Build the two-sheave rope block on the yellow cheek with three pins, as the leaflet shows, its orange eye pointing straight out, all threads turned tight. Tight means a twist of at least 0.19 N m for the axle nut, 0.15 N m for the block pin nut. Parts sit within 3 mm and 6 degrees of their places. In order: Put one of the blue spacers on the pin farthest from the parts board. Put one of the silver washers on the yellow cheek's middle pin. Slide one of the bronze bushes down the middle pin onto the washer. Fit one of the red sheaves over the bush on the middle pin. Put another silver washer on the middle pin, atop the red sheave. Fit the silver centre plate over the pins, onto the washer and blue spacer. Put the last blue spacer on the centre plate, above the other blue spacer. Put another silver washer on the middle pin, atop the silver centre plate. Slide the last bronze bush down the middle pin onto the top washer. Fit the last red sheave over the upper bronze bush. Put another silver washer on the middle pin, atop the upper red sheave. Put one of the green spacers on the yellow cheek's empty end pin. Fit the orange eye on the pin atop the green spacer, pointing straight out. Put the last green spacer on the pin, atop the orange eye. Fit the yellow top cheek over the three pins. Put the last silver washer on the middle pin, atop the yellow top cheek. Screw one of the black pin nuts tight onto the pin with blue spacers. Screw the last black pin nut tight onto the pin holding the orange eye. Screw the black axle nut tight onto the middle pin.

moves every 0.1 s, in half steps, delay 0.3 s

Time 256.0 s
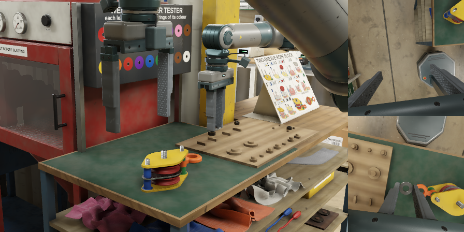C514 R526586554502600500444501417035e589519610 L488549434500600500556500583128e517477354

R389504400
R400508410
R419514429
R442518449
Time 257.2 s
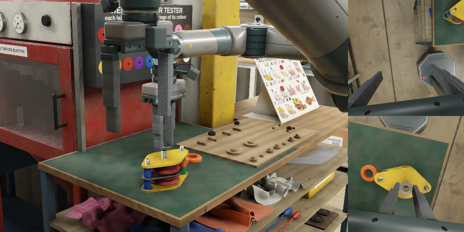C514 R495590525500600500443500418035e560522580 L488549434500600500556500583128e517477354

R504520501
R506524501
R504526501
R504530501
R502526500500500500511
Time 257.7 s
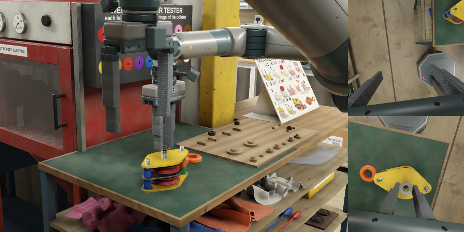C514 R495592525500600500443500418035e560523580 L488549434500600500556500583128e517477354

hold
R502506500
hold
hold
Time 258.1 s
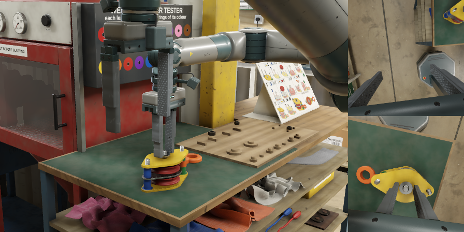C514 R495597525501600500443500418046e560526580 L488549434500600500556500583128e517477354

R504498501
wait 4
R506498503
hold
hold
hold
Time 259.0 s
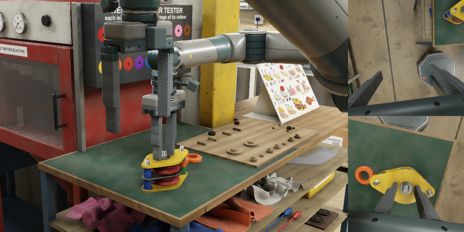C514 R495598525501600500443501418046e560526580 L488549434500600500556500583128e517477354

hold
R504482501
R507464505500496502500
R516442527500486502500
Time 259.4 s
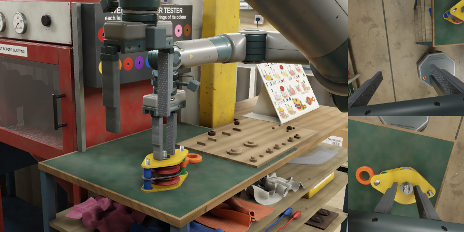C514 R496598526501600500443501418046e560526580 L488549434500600500556500583128e517477354

R529432556500470500500
R545444593500452500500
R560462624500436500497
R568484646498426500500
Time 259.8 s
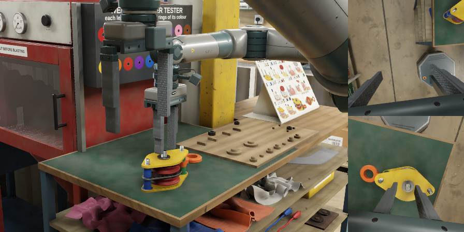C514 R497591529500600500448500414046e563522584 L488549434500600500556500583128e517477354

R573494655500420500500
R574498657500418498500e605498595
R575498655500416498500
R575498655500416498500
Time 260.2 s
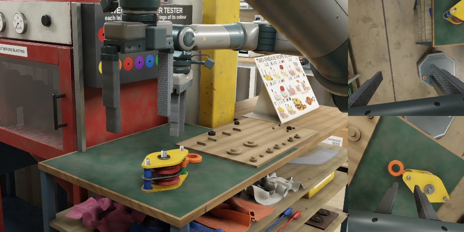C514 R506586550499600500483500401043e576520600 L488549434500600500556500583128e517477354

R573498655500416500497
R574500657500418500500
R574500659502418500500
R574500659502418500500
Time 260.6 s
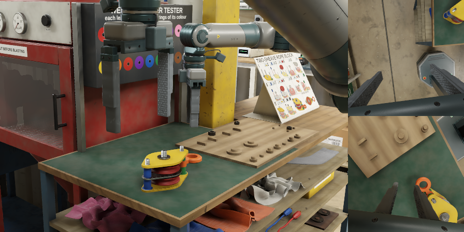C514 R518586575500600500529500404041e594520613 L488549434500600500556500583128e517477354

R574498657502416500500
R574498657500416500500e593500536
R574500657500416498497 Le495492505
R574500657502416500500
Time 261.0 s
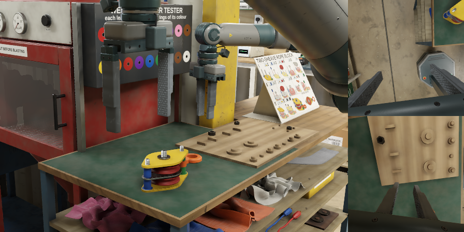C514 R529586600499600500568500427040e611522622 L488549434500600500556500583128e517477354

R574502657502416500500
R574498657502416500500
R573498657502418500500e551496511 Le497498506
R573504653502418500500
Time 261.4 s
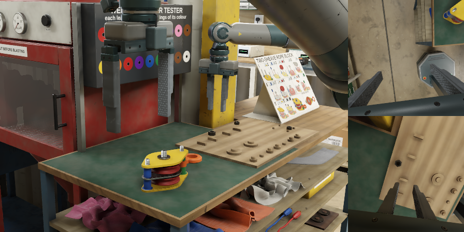C514 R540587625500600499594500465037e626522627 L488549434500600500556500583128e517477354

R570510650502420500497
R569520644502424500500
R564534635502428500500
R557552617502436500500
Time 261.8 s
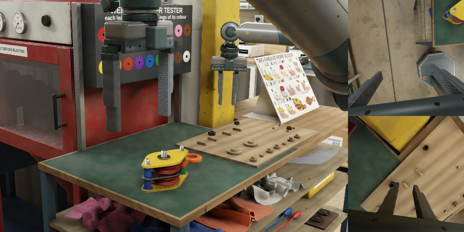C514 R551587650500600499600500509034e634522629 L489549434500600500556500583128e517477354

R546568597502446500500
R532572564502464500500
R518564538504478501500
R507544515
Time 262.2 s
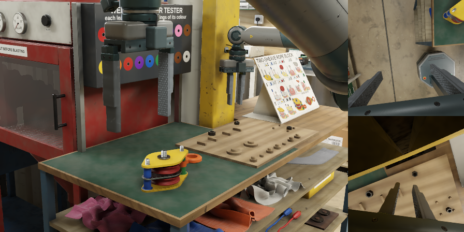C514 R559593668500600498591501541034e635524629 L489549434500600500556500583128e517477354

hold
hold
hold
hold
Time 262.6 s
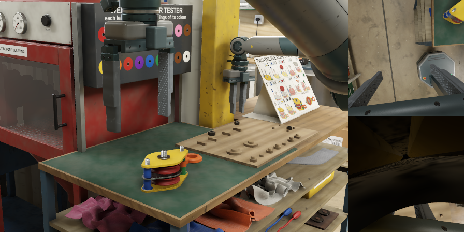C514 R562603675499600499585501552034e634530628 L489549435500600500556500583128e517477354

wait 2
R501498496
R499498496
hold
R501498496
hold
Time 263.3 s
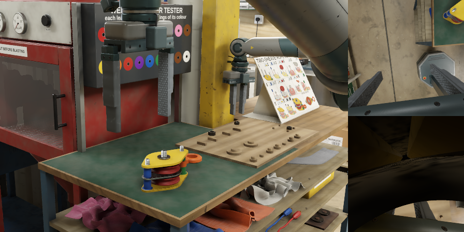C514 R562603675499600500585501552034e634530628 L489549434500600500556500583128e517477354

hold
hold
R504510499500502498500
R507522497
R507536497
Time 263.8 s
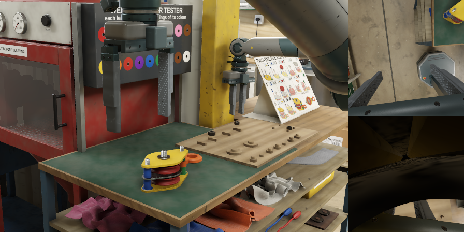C514 R562603674499600500585501552034e634530628 L489549434500600500556500583128e517477354

R505542497500502500500
R505542497
R503536496
R502522498
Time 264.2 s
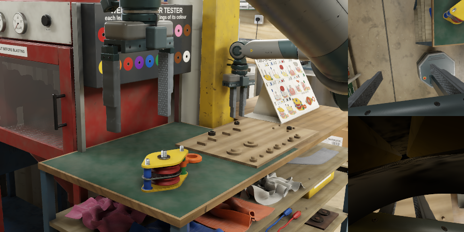C514 R563608674500600500586500552034e634532628 L489549434500600500556500583128e517477354

hold
hold
R502498498500500500476
hold
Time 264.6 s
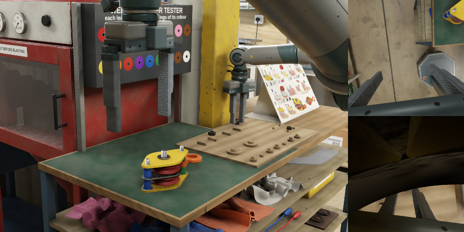C514 R563613674500600500586500551034e634534628 L489549434500600500556500583128e517477354

hold
hold
R500498498
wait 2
R502482498
R501460496
R498428489500498500500
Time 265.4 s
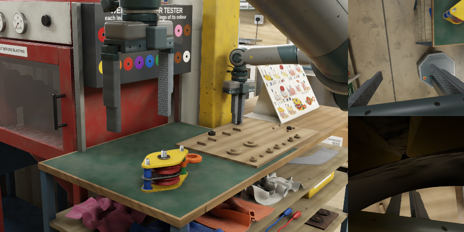C514 R563613674500600500586500551018e634534628 L489549434500600500556500583128e517477354

R492404476500496500500
R480396452500488500500
R465400423500482500500e500454502
R449420394498476500500e490462498
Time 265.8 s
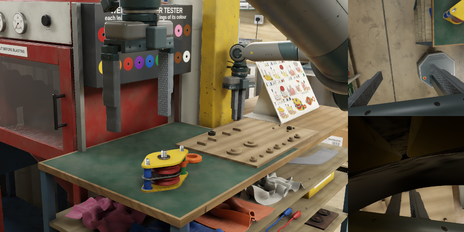C514 R562605673500600500586500552018e635530629 L489549435500600500556500583128e517477354

R439442372498472500500e480472497
R433466357498468500500e470482495
R429484348498466500500e459494493
R427492343498464500500
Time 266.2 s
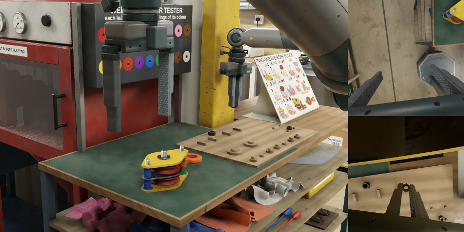C514 R555591659500600500579500561018e635524629 L489549434500600500556500583128e517477354

R426496341498464500500
R426498341498464500500
R426498341498464500500
R426498341498464502500
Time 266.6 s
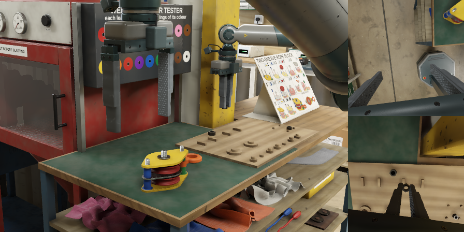C514 R544589635501600500566499575018e628523628 L489549434500600500556500583128e517477354

R426498341500464502500
R426498341500464502500e401498463
R426498341500464500500e394498455
R426498343498466500500e389494446
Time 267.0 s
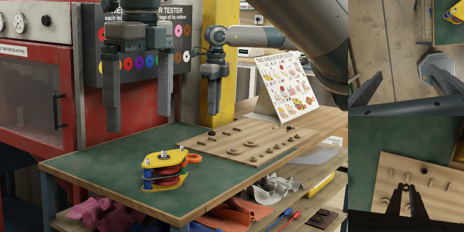C514 R531589610500600500550500587018e615523624 L488549434500600500556500583128e517477354

R427500343498466500500
R427500343498464500500
R427498343500464502500
R426498343500464502500
